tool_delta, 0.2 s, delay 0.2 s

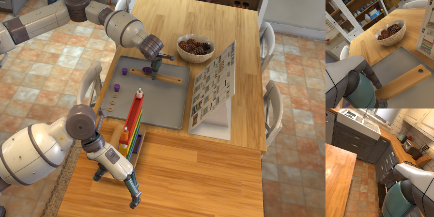R -12 1057 832, 0 100 0, 85 0 -52, 119, tips 21 -14 152, 30 130 154, 6 130 155. L 116 1265 1707, 0 100 0, -15 0 -99, 15, tips 21 -33 153, 23 -82 156, 9 -55 80. Base. Camera 1345, 8 65 75, 99 -12 0

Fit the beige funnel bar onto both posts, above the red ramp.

R500500500500500500500t500500500 L500499399500500523486t501488497i502515496m500499498 B500500500
